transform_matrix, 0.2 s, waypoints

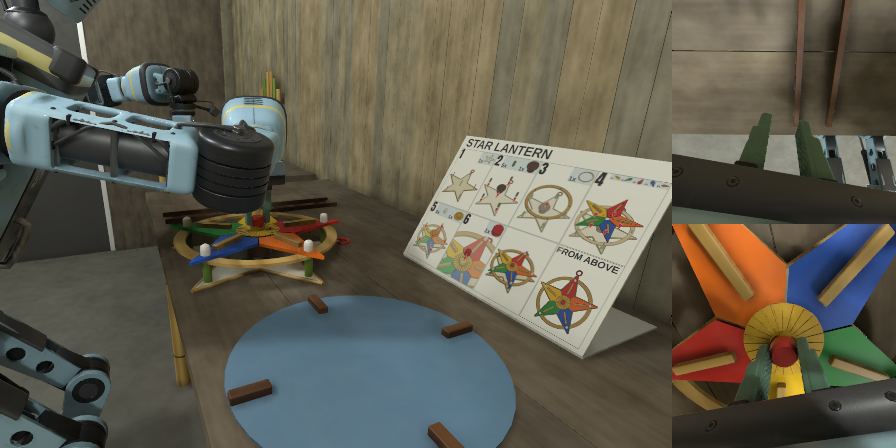R 484 -82 86, 0 0 -100, -100 -2 0, 28. L 397 337 157, -1 0 -100, -20 -98 0, 28. Base. Camera 265 -899 338, 43 85 -30, 90 -44 3
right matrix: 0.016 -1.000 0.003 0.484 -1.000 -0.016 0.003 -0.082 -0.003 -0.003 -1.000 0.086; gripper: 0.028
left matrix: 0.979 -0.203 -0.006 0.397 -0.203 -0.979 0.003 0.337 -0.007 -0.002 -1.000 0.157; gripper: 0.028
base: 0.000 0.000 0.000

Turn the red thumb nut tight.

right matrix: 0.007 -1.000 0.003 0.485 -1.000 -0.007 0.003 -0.081 -0.003 -0.003 -1.000 0.084; gripper: 0.018
base: 0.001 0.000 0.000
